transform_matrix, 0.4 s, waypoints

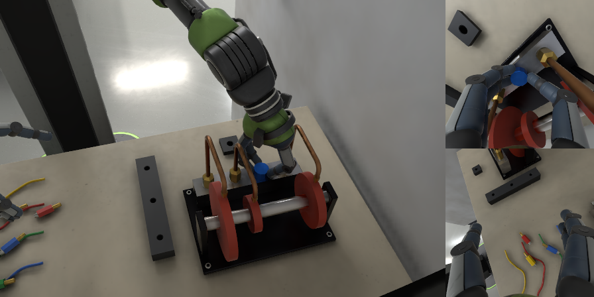R 522 -38 141, 26 63 -73, 87 -48 -11, 126, tips 0 -75 146, 12 74 147, -12 74 147. L 618 353 67, 0 -1 -100, 83 55 -1, 19, tips 0 19 143, 12 -15 146, -12 -19 146. Base. Camera 1001 99 658, -59 26 -76, 40 92 1
right matrix: 0.422 0.869 0.260 0.522 0.607 -0.484 0.630 -0.038 0.673 -0.108 -0.732 0.141; gripper: 0.126; thumb: 0.000 -0.075 0.146; index: 0.012 0.074 0.147; middle: -0.012 0.074 0.147
left matrix: -0.553 0.833 -0.005 0.618 0.833 0.553 -0.005 0.353 -0.002 -0.007 -1.000 0.067; gripper: 0.019; thumb: 0.000 0.019 0.143; index: 0.012 -0.015 0.146; middle: -0.012 -0.019 0.146
base: 0.000 0.000 0.000

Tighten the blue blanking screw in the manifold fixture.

right matrix: 0.422 0.868 0.260 0.522 0.607 -0.484 0.631 -0.038 0.674 -0.108 -0.731 0.141
left matrix: -0.373 0.928 0.001 0.619 0.928 0.373 -0.001 0.352 -0.001 0.000 -1.000 0.067; gripper: 0.004; thumb: 0.000 -0.001 0.134; index: 0.012 0.003 0.138; middle: -0.012 0.001 0.138
